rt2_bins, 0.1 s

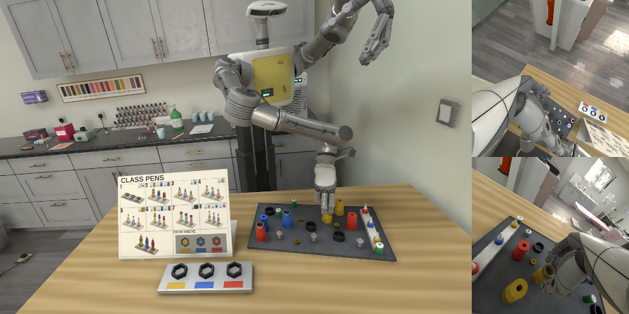R 627 -162 68, 0 -1 -100, 64 -77 0, 38, tips 14 23 134, 25 77 136, 6 78 135, -11 43 72. L 693 -203 585, -42 -54 -73, -79 -17 59, 104, tips 9 10 133, 25 -112 135, 6 -113 135, -11 -113 131. Base. Camera 1109 -708 593, -83 38 -40, 46 88 -12

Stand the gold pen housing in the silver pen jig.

0 128 128 126 128 128 128 179 128 128 128 128 127 128 128 127 128 128 128 128 128 128 128 128 128 128 0 128 128 128 128 128 128 128 128 128 128 128 128 128 128 128
